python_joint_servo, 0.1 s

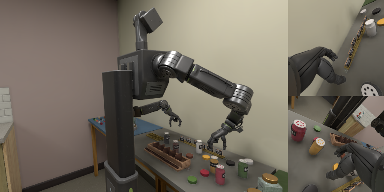R joints 51 43 -84 73 104 -77 -120, 407 -232 924, 0 0 -100, -77 64 0, 58, tips 13 4 105, 20 74 106, 5 75 105, -8 34 56, -18 33 50. L joints 0 17 -11 106 -154 66 164, 461 166 957, 0 0 -100, -87 50 0, 58, tips 12 -4 104, 20 -74 105, 6 -74 105, -8 -34 55, -18 -32 51. Torso joints 938. Base. Camera -426 -726 1341, 55 83 -11, 83 -56 -3
right.servo_j([0.896, 0.755, -1.473, 1.268, 1.816, -1.344, -2.089])
right.gripper.move(0.058)
right.move_thumb(0.013, 0.004, 0.105)
right.move_index(0.020, 0.074, 0.106)
right.move_middle(0.005, 0.075, 0.105)
right.move_ring(-0.008, 0.034, 0.056)
right.move_little(-0.018, 0.033, 0.050)
left.servo_j([0.001, 0.293, -0.195, 1.842, -2.680, 1.152, 2.864])
left.gripper.move(0.058)
left.move_thumb(0.012, -0.004, 0.104)
left.move_index(0.020, -0.074, 0.105)
left.move_middle(0.006, -0.074, 0.105)
left.move_ring(-0.008, -0.034, 0.055)
left.move_little(-0.018, -0.032, 0.051)
torso.move(0.938)
base.move(0.000, 0.000, 0.000)

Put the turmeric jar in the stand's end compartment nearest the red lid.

right.servo_j([0.892, 0.790, -1.481, 1.312, 1.831, -1.302, -2.054])
right.move_index(0.020, 0.074, 0.105)
right.move_little(-0.017, 0.033, 0.050)
left.gripper.move(0.057)
left.move_thumb(0.013, -0.004, 0.104)
left.move_index(0.020, -0.075, 0.105)
left.move_little(-0.017, -0.032, 0.050)
